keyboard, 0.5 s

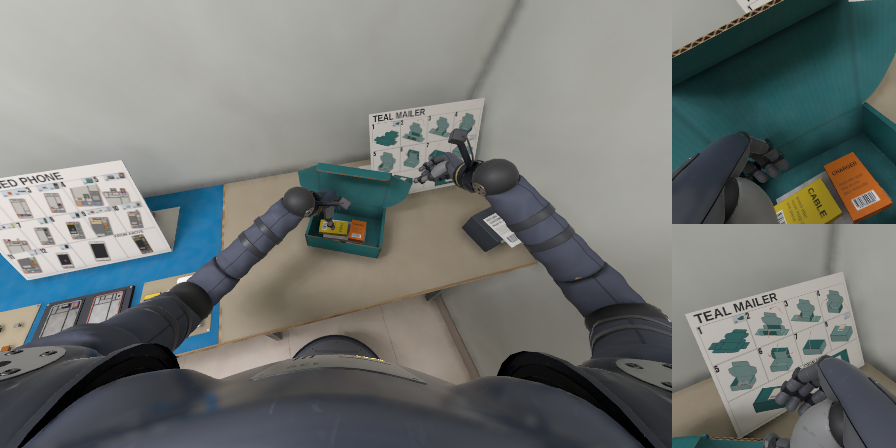R 240 460 460, -55 77 31, 54 4 84, 31, tips 15 24 124, 21 70 125, 4 70 125, -13 71 121, -28 73 110. L -5 593 410, 23 97 -5, -19 0 -98, 60, tips 15 -9 124, 21 -85 126, 4 -84 125, -13 -85 122, -27 -87 109. Base. Head 1 57. Camera 1508, 0 84 54, 100 0 0

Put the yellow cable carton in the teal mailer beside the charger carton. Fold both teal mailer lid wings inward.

L> a60 r65 w10 i1 q11 l8 x24 thumb 0 -13 -1 index 0 11 -1 middle 0 10 -1 ring 0 15 0 little 0 14 0
